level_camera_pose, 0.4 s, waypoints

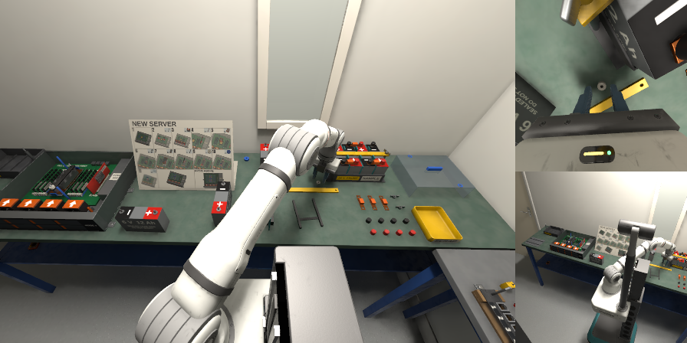R 275 703 642, -1 100 0, 85 0 -52, 34. Base. Head -90 46. Camera 737, 0 72 70, 100 0 0
R569676410499600500585500448034 B500500500 E500500

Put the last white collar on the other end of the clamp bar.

R569681410499600500585500448034
